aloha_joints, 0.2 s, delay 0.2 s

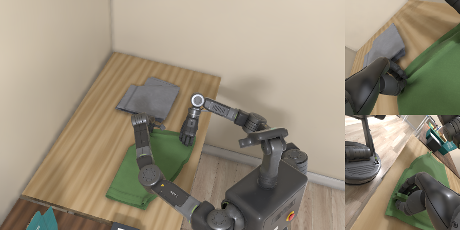R joints 80 24 -58 68 101 -99 -81, 535 -106 16, 0 0 -100, -56 83 0, 18, tips 15 30 124, 21 62 124, 4 65 124, -12 65 122, -27 66 109. L joints 90 10 -70 44 87 -60 -29, 703 29 18, 1 -1 -100, -56 83 -1, 0, tips 16 -48 121, 22 -58 126, 4 -54 124, -13 -50 122, -28 -52 109. Torso joints 166. Base. Camera -199 788 1424, 48 -49 -73, -64 -76 9
[1.563, 0.183, -1.220, 0.766, 1.510, -1.051, -0.505, 0.00, 0.016, -0.048, 0.121, 0.022, -0.058, 0.126, 0.004, -0.054, 0.124, -0.013, -0.050, 0.122, -0.028, -0.052, 0.109, 1.390, 0.422, -1.012, 1.193, 1.756, -1.733, -1.410, 0.19, 0.015, 0.030, 0.124, 0.021, 0.062, 0.124, 0.004, 0.065, 0.124, -0.012, 0.065, 0.122, -0.027, 0.066, 0.109, 0.166, 0.000, 0.000, 0.000]

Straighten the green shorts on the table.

[1.560, 0.180, -1.224, 0.760, 1.508, -1.054, -0.508, 0.00, 0.021, -0.079, 0.101, 0.019, -0.032, 0.114, 0.005, -0.043, 0.119, -0.013, -0.050, 0.122, -0.028, -0.053, 0.109, 1.383, 0.418, -1.016, 1.201, 1.750, -1.727, -1.402, 0.00, 0.018, 0.061, 0.112, 0.021, 0.048, 0.119, 0.004, 0.058, 0.122, -0.012, 0.060, 0.122, -0.027, 0.063, 0.109, 0.166, 0.000, 0.000, 0.001]
